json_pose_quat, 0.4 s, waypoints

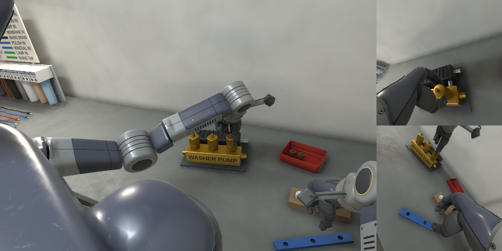R 447 -340 95, 0 0 -100, 84 54 0, 28, tips 15 26 125, 24 68 126, 7 69 126, -10 41 66, -22 39 59. L 639 -39 111, 0 -1 -100, -75 -66 0, 31, tips 16 -24 124, 24 -69 125, 6 -70 126, -9 -40 58, -21 -40 53. Base. Camera -1 -333 594, 69 51 -51, 54 -84 -11
{"right": {"position": [0.447, -0.340, 0.095], "rotation": [0.000, 0.479, 0.878, 0.002], "gripper": 0.028, "thumb": [0.015, 0.026, 0.125], "index": [0.024, 0.068, 0.126], "middle": [0.007, 0.069, 0.126], "ring": [-0.010, 0.041, 0.066], "little": [-0.022, 0.039, 0.059]}, "left": {"position": [0.639, -0.039, 0.111], "rotation": [0.002, 0.911, -0.413, 0.003], "gripper": 0.031, "thumb": [0.016, -0.024, 0.124], "index": [0.024, -0.069, 0.125], "middle": [0.006, -0.070, 0.126], "ring": [-0.009, -0.040, 0.058], "little": [-0.021, -0.040, 0.053]}, "base": [0.000, 0.000, 0.000]}

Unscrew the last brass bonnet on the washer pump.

{"right": {"position": [0.447, -0.339, 0.096], "index": [0.024, 0.068, 0.125], "little": [-0.021, 0.039, 0.059]}, "left": {"position": [0.639, -0.038, 0.110], "rotation": [0.002, 0.837, -0.547, 0.003], "gripper": 0.037, "thumb": [0.016, -0.021, 0.124], "index": [0.024, -0.073, 0.126], "middle": [0.006, -0.074, 0.126], "ring": [-0.010, -0.040, 0.059], "little": [-0.021, -0.039, 0.053]}}
